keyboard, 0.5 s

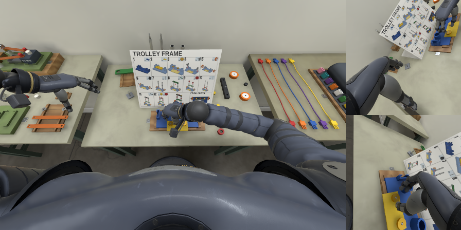R -9 538 243, 0 100 0, -77 0 63, 34, tips 14 24 125, 23 70 126, 4 75 126, -10 41 66, -22 39 59. L -350 389 266, 0 100 0, -64 0 -77, 96, tips 15 12 123, 21 -106 124, 4 -106 125, -13 -107 122, -28 -104 102. Base. Head 0 63. Camera 612, 0 89 45, 100 0 0

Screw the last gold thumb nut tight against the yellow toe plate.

R> d1 r3 w1 x2 thumb 0 -1 0 index 0 2 0 middle 2 -7 -2
